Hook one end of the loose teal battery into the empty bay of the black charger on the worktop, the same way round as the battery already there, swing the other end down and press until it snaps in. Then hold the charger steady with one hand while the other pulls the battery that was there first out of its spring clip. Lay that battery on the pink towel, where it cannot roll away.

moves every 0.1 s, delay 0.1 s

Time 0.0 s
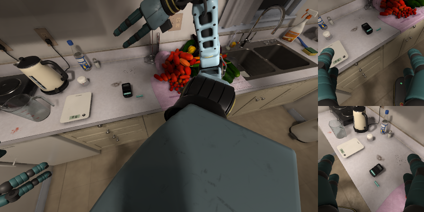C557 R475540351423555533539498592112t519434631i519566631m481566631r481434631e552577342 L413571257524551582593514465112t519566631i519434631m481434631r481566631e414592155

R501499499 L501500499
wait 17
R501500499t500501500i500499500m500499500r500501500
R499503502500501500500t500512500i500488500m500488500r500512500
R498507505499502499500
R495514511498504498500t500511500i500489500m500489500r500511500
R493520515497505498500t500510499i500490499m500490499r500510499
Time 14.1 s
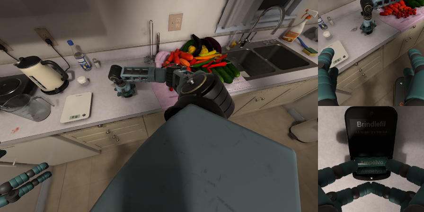C557 R440648371498598521597497523036t519475609i519527612m481505608r481495608e516586345 L413571257524551583593514465112t519566631i519434631m481434631r481566631e415592155

R500514503499500501500t500515491i500474481m500483484r500517484
R500514503t500517489i500472478m500482481r500518481
R500516503499499501500t500519486i500471477m500480478r500520478
R500517504t500521483i500469474m500479475r500521475
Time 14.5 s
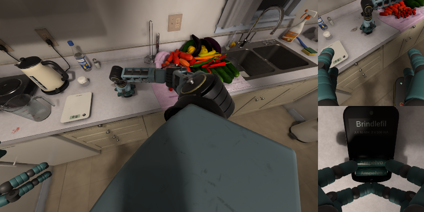C556 R439649373496597522597499523036t519475609i519527611m481505608r481495607e515586346 L413571258524551583593514465112t519566631i519434631m481434631r481566631e414592157

R500518504
hold
Rr500521476
hold
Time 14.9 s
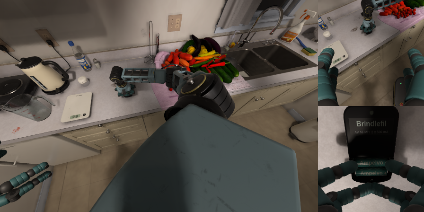C556 R439649374496597523597499523036t519475609i519527611m481505608r481496607e515586347 L413571258524551583593514465112t519566631i519434631m481434631r481566631e413592158

hold
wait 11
R500513503497500499500
R500508501497500498500
R500503500
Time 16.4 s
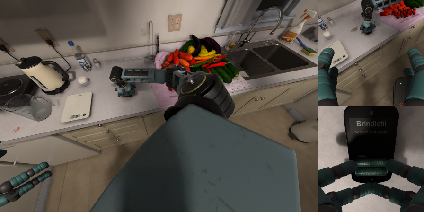C556 R439649373496597524597498522036t519475609i519527611m481505608r481496607e515586346 L413570258524551583593514465112t519566631i519434631m481434631r481566631e413592157

R501500500t500517489i500474482m500483482r500517483
R501499499t500506497i500490495m500493495r500507495
Rt500499501i500501500m500501500r500499500
Rt500498502i500501501m500503500r500497500
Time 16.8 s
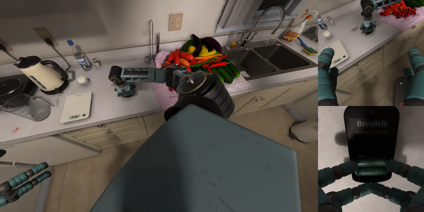C557 R440649371498598522597497522036t519476609i519527612m481505608r481495608e516586344 L413571257524551582593514465112t519566631i519434631m481434631r481566631e415592155

R501499499499500500500t500498502
hold
Ri500502501
R501498499t500499500
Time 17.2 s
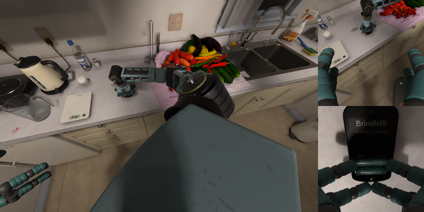C557 R440648371498598521597497523038t519474611i519528612m481508608r481492608e516586345 L414571257524551582593514465112t519566631i519434631m481434631r481566631e415592155

R501495499i500502501
R502492498
R502489497t500498502i500508506m500515501r500485501
R501489498t500486514i500520518m500531515r500469515
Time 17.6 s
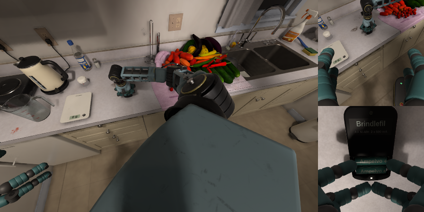C557 R441647371498598521597497523039t519474611i519529613m481508608r481492608e517585345 L414571257524551582593514465112t519566631i519434631m481434631r481566631e415592155

R500490500t500480520i500523517m500534523r500465523
R500491503t500486516i500514512m500526519
R500491505t500492508i500503504m500515510r500485510
R499492508t500498502i500496501
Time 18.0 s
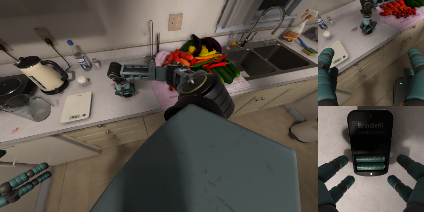C557 R440643371498598521597497523079t519455630i519550630m481542629r481458629e517584346 L414571257524551582593514465112t519566631i519434631m481434631r481566631e415592155

R498493511500500501500
R498494513
R498494513500499501500i500499500
R498495513500499501500
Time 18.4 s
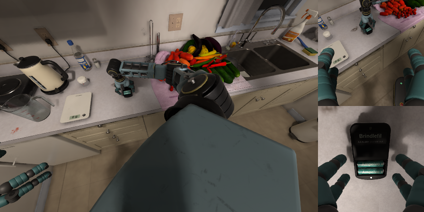C557 R440641375497598521597498523076t519454631i519546631m481546631r481454631e516583346 L414571257524551582593514465112t519566631i519434631m481434631r481566631e415592155

R498495513
R497494513500499502500
R497494513
R498495511
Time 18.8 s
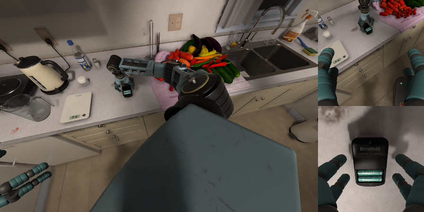C557 R439639380496598520597499524076t519454631i519546631m481546631r481454631e514582346 L414571257524551582593514465112t519566631i519434631m481434631r481566631e415592155

R499496508
hold
hold
R501499500
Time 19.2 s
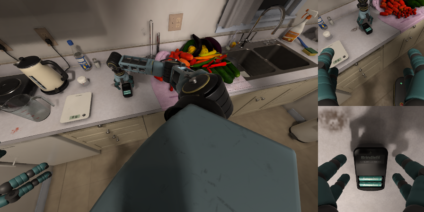C557 R438638383495598520597500524076t519454631i519546631m481546631r481454631e513581346 L414571257524551582593514465112t519566631i519434631m481434631r481566631e415592155

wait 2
R501504500498500500500
R500509500496500499500t500501500i500498500m500499500r500503500
R500514501494501499500t500505500i500492500m500492500r500509500
R499517502493501498500t500501500i500499500m500499500r500502500
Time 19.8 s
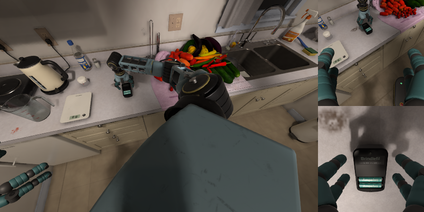C557 R438640383496598517597500524075t519454631i519546631m481546631r481455631e511581346 L414571257524551582593514465112t519566631i519434631m481434631r481566631e415592155

R500518502t500501500i500499500r500499500
R500516503t500502496i500498493m500498493r500500493
R500513502t500505491i500496491m500496491r500503491
R500509501t500505491i500496491m500495491r500504491
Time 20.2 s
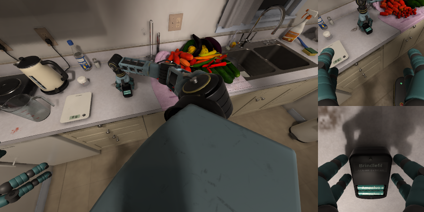C557 R438646384497599512597500523067t519458629i519542628m481542629r481458628e508583344 L414571257524551582593514465112t519566631i519434631m481434631r481566631e415592155

R500505500t500505492i500495492m500495492r500505492
R501502500t500506493i500494493m500494493r500506493
Rt500505499i500492499m500492499r500508499
R501500499t500517497i500473494m500473494r500527494
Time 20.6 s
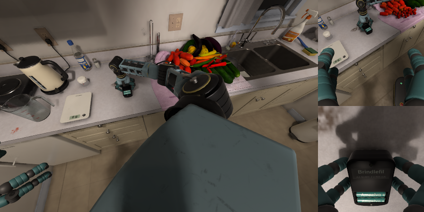C557 R437649385497599512597500523059t519463619i519538619m481538619r481462619e507583344 L414571257524551582593514465112t519566631i519434631m481434631r481566631e415592155

R501500499t500528491i500458482m500458482r500541482
Rt500532487i500454475m500454475r500545475
R501501499
hold
hold
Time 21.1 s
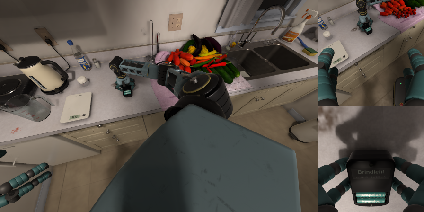C557 R437649385497599512597500523055t518464620i519536621m481536621r481464621e507583344 L414571257524551582593514465112t519566631i519434631m481434631r481566631e415592155

R501499499 L501501501500501502500t500488500i500512500m500512500r500488500
R501497498 L502503503501502504500
R500493495 L503506507501503507500t500489500i500511500m500511500r500489500
R500490490 L504508509502504510500t500489499i500510499m500510499r500490499
R499487483 L505510513502506514500t500489498i500511500m500511500r500489500
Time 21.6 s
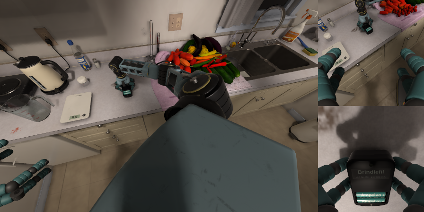C557 R437647383497599512597500523055t518464620i519536621m481536621r481464621e508583344 L414572259523552582590521462089t519552631i519447631m481447631r481553631e415592156

R497486475 L506513515503507517500t500489494i500511496m500511496r500489496
R496485465501500501500 L507516519503509520500t500485485i500512489m500512489r500488489
R494486458e507507498 L508518520503510522500t500485484i500515484m500515484r500485484
R494489453502500500500 L509519522503510523500t500491495i500512495m500512495r500488495
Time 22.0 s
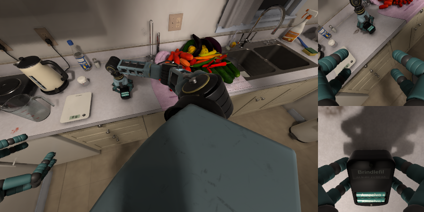C557 R436643373496599514597500523055t518464620i519536621m481536621r481464621e512583345 L416578266519554582579541454055t519533619i519462623m481462623r481538623e414593159

R493492452502500500500 L510519521503510524500t500490497i500521492m500521492r500479492
R494494456 L511519521503511524500t500498497i500504494m500504494r500496494
R495496462501500501500 L511519521502511524500t500499495i500499494m500499494r500501494
R497497472 L511519522502511524500t500503498i500495497m500495497r500505497
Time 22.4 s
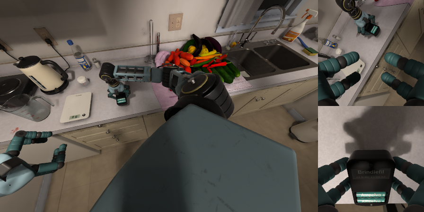C557 R433640358496599516597500523055t518464620i519536621m481536621r481464621e512586344 L419584274514556582557563447038t519527614i519473615m481473615r481527615e413595164

R498498480501501500500 L510519522502511523500t500492495i500511495m500511495r500489495
R499498489 L510519522501512523500t500501500i500499500m500499500r500501500
R500499495500500500500 L510520522501512523500t500494497i500509496m500509496r500491496e500506519
L510519522501511524500t500505501i500495499m500495499r500505499
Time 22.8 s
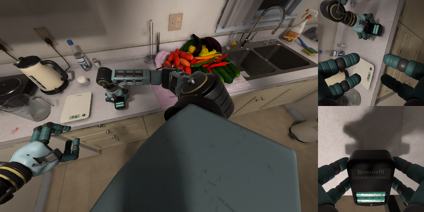C557 R432640353496598518597500523055t518464620i519536621m481536621r481464621e511587343 L422592282510558581530576442034t519525612i519476613m481476613r481524613e412596170

R501499499 L510519522501511524500i500496499m500496499r500504499e495499518
L510519522500512524500t500504501e487489516
L509519522499512523500e481482516
L509519522499512523500e480479518
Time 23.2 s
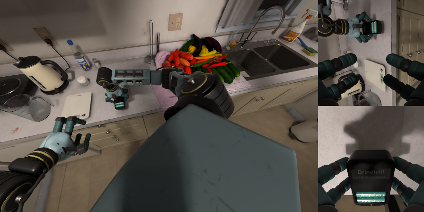C557 R432640353496598517597500523055t518464620i519536621m481536621r481464621e512587343 L426599290504559580499581441040t519528612i519472612m481472612r481528612e409595176

R500499499 L509519522499512523500e480477520
L509519522499512523500e481476523
L509519522498513523500e483476526
L509519521498513523500e485475529
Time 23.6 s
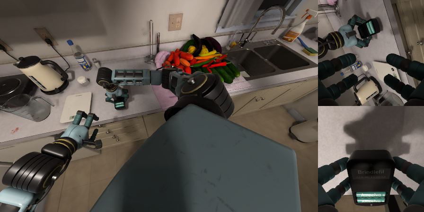C557 R432640353496598517597500523055t518464620i519536621m481536621r481464621e512587343 L428606298499561580468575442040t519528612i519472612m481472612r481528612e403587184

L510519521498513522500e487473531
L509519521497512522500e489471534
L509519522497512522500e491469537
L509519522497513523500e494468539
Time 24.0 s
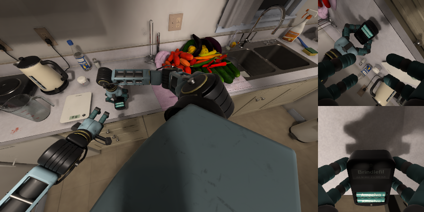C557 R432640353496598517597500523055t518464620i519536621m481536621r481464621e512587343 L432613306495562578441561447040t519528612i519472612m481472612r481528612e399578195

L509519522496513523500e498468541
L509519522496513522500e503467544
L510519522495513522500e507466545
L510519521495513522500e512466546
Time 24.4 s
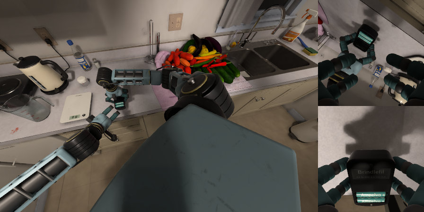C557 R432640353496598517597500523055t518464620i519536621m481536621r481464621e512587343 L434620314490563577419540456040t519528612i519472612m481472612r481528612e399567210

L509518521495513522500e517466546
L508517522495512521500e522469545
L506516523495511519500e526474543
L504514525496510516500e528480539
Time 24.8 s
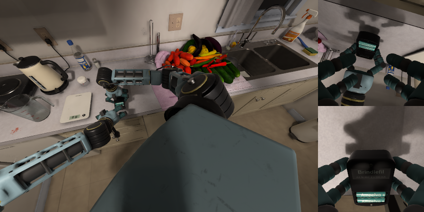C557 R432640353496598517597500523055t518464620i519536621m481536621r481464621e512587342 L437627323485564575406515468040t519528612i519472612m481472612r481528612e406556225

L502512526496508513500e528483533
L500508526497506510500e528485530
L499505524498504507500e525491525
L498502521
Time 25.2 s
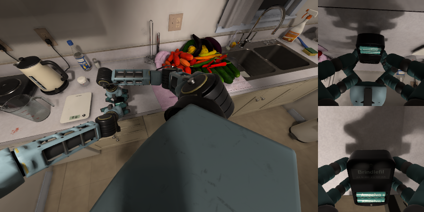C557 R432640353496598517597500523055t518464620i519536621m481536621r481464621e511587342 L437630332482565574403501476040t519528612i519472612m481472612r481528612e416551236

L497500518
L497500513
L498500508
L499499504
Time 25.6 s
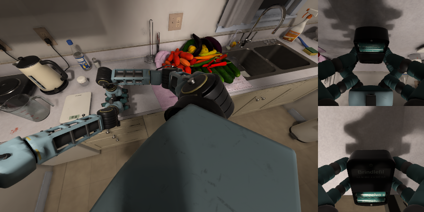C557 R432640353496598517597500523055t518464620i519536621m481536621r481464621e511587342 L436630338482565574403500477040t519528612i519472612m481472612r481528612e420551239

hold
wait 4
L500499497
R500498497 L501499496
hold
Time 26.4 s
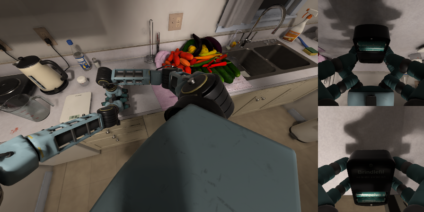C557 R432640353496598517597500523055t518464620i519536621m481536621r481464621e511587342 L436630339482565574403500476040t519528612i519472612m481472612r481528612e420551239

hold
L500499498
R501499499
hold
L500500499
L500502502
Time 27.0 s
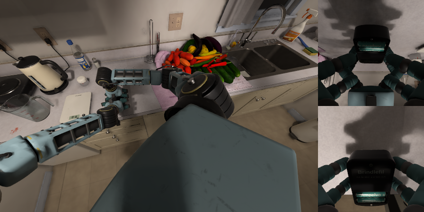C557 R432640353496598517597500523055t518464620i519536621m481536621r481464621e511587342 L436630338482564574403500476040t519528612i519472612m481472612r481528612e420551239

L499505505
L497508508500500501500
L497509509
L497509507
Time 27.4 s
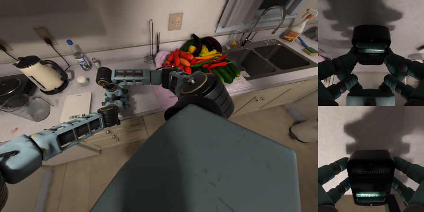C557 R432640353496598517597500523055t518464620i519536621m481536621r481464621e511587342 L435632341482564574403500477040t519528612i519472612m481472612r481528612e422553241

L499508505
L499508502
L500507501
L500505500
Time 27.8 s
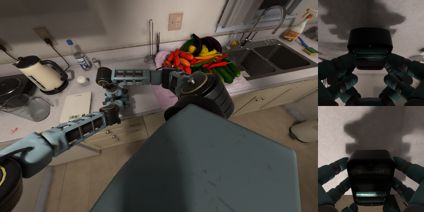C557 R432640353496598517597500523055t518464620i519536621m481536621r481464621e511587342 L434636343482565574403499477040t519528612i519472612m481472612r481528612e425556242

L500504500
Lt500501501
hold
hold
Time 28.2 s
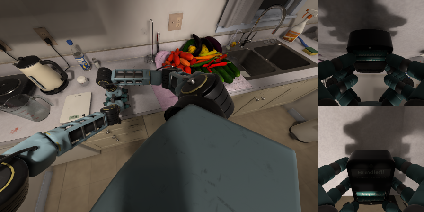C557 R432640353496598518597500523055t518464620i519536621m481536622r481464621e511587342 L434637343481565574403499476039t519528612i519472612m481472612r481528612e425556243

Lt500498498i500503498m500503498r500497498
Lt500497498
Rt500531488i500455474m500455473 Lt500497498i500501500m500503498r500497498
Lt500501500i500499501m500503498r500497498
L500500498
Lm500503499r500497499
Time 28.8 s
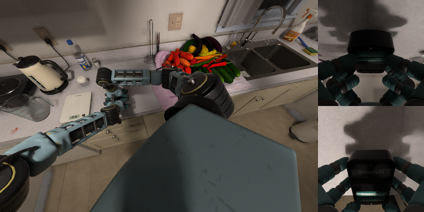C557 R432640353495598518597501523055t519464620i519536621m481536622r481464621e511587342 L434637343482565574403499477036t519526610i519474611m481476609r481524609e425557243

Lm500504500r500496500
Lm500505500r500495500
Lm500505500r500495500
Lm500505500r500495500
Lm500505500r500495500
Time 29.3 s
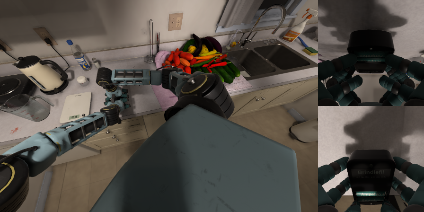C557 R432640353495598518597501523055t519464620i519536621m481536622r481464621e512587342 L434637343482565574403499477036t519526610i519473611m481481609r481519609e425557243

Lm500505500r500495500
Lm500505500r500495500
Lm500505500r500495500
Lm500505500r500495500
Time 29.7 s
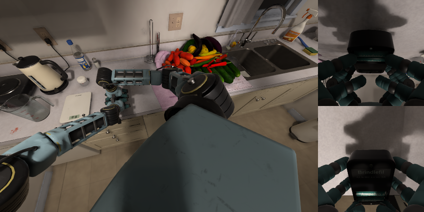C557 R432640353495598518597501523055t519464620i519536621m481536622r481464621e512587342 L434637343482565574403499477036t519526610i519473611m481487609r481513609e425557243

Lm500505500r500495500
Lm500505500r500495500
Lm500505500r500495500
Lt500496498i500507497m500505496r500495496
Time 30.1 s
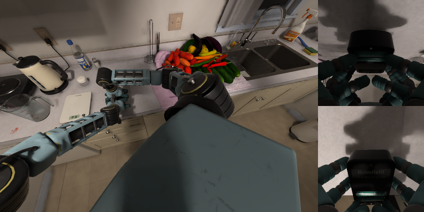C557 R432640353495598518597501523055t519464620i519536621m481536622r481464621e512587342 L434637343482565574403499477036t519526610i519473611m481492609r481508609e425557243

Lt500487493i500519489m500513487r500487487
Lt500480486i500528478m500520477r500480477
Lt500479484i500530474m500520476r500480476
Lt500479483i500530473m500520478r500480478
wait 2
L500498498
L500496498
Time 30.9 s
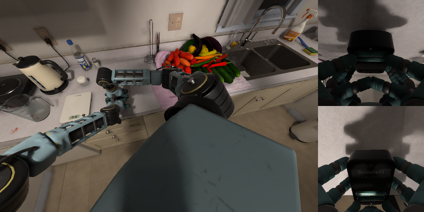C557 R432640353495598517597501523055t519464620i519536621m481536622r481464621e512587342 L434637343482565574403500477036t519525610i519474611m481496606r481504606e425557243

L500492498
L501489498t500481486i500528477m500518482r500482482
L501487498t500484489i500525482m500515486r500485486
L501486497t500487493i500521487m500512491r500488491
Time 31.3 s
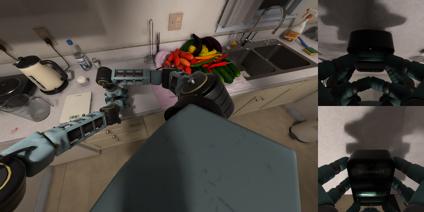C557 R432639353495598517597501523055t519464620i519536621m481536622r481464621e511586342 L434635343482564574403499477036t519525609i519473611m481495606r481505606e425554243

L501488497t500485491i500524484m500514488r500486488
L500491497i500523484
Lt500489493i500519488m500510491r500490491
Lt500489494i500518489m500510492r500490492
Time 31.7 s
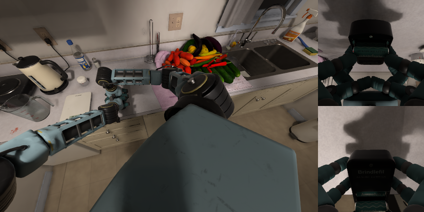C557 R432640353496598517597500523055t519464620i519536621m481536622r481464621e511587342 L434631343482564574403499476036t519525609i519473611m481495607r481505607e424551242

Li500519488m500511491r500489491
Lt500486492i500522485m500513488r500487488
Lt500484490i500525482m500515485r500485485
L501499498
R500499499 L501499496
R500499500 L502499493
R500498502 L502500489t500486491i500523483m500514487r500486487
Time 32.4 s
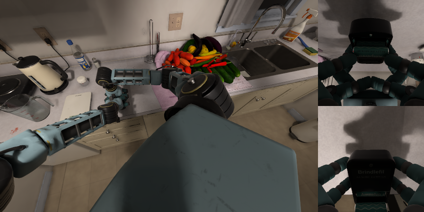C557 R432640353496598517597500523055t519464620i519536621m481536622r481464621e511587342 L434631342481564574403499476036t519525609i519473611m481495607r481505607e424551242

R500498504 L501501485t500489494i500519488m500510491r500490491
R501498511500500500500 L497502483i500518489m500510492r500491492
R503499520499500500500 L491502484
R506501532498500499500t499530489i500455473m500455472 L484503487r500490492
